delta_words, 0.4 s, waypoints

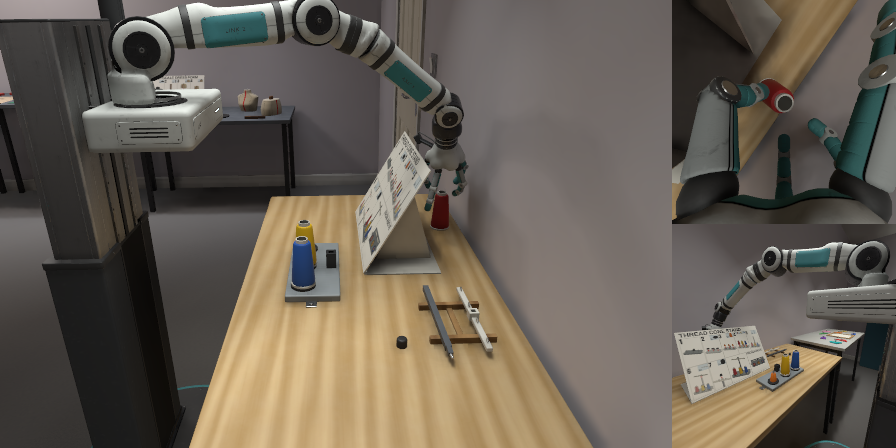R 303 450 1355, 10 91 39, 97 0 -24, 66, tips 0 -41 147, 113 -37 129, 24 33 147, -24 33 147, -110 -35 132. Base. Camera 589, -1 39 92, 100 2 0

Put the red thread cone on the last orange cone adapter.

R down 31 away 9 close 10t500508500i499500501m496495500r504495500l497499497 B500500500
